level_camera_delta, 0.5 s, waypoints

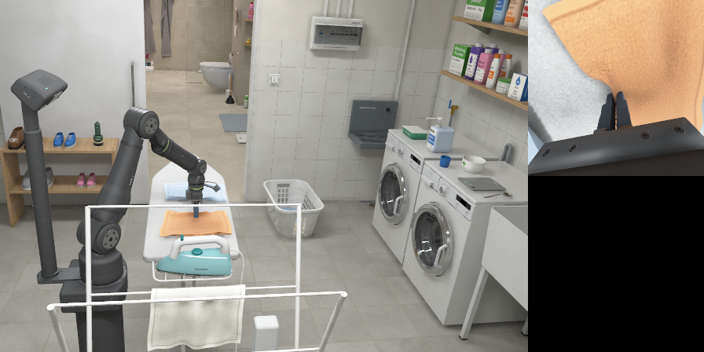R -231 1030 1918, 1 100 -7, 19 -7 -98, 5. Camera 1928, 3 39 92, 100 -7 0

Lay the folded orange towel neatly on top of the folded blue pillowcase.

R493445548495501499495
